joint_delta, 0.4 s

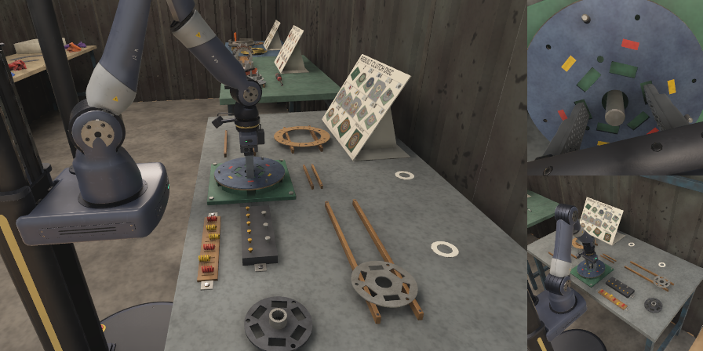R joints -19 34 107 0 38 19, 406 120 45, 0 0 -100, 0 100 0, 68. Torso joints 538. Base. Camera 386 -814 498, 6 89 -46, 100 -8 -3

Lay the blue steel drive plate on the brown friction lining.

R501469489494537503510 B500500500
